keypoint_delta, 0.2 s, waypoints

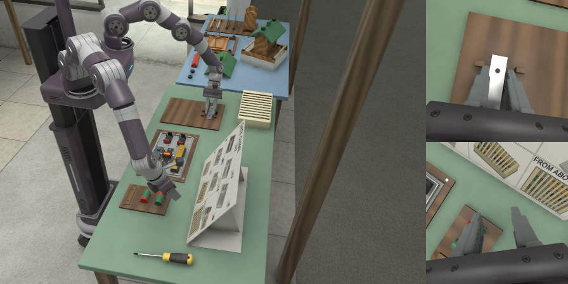R -101 959 804, 35 91 24, 57 0 -82, 44. L 34 1048 1413, -10 81 -58, -98 0 17, 26. Base. Camera 1074, 3 66 75, 100 -5 0

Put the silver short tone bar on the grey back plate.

R500500500498500504503500496 L500500500510500499492500502 B500500500
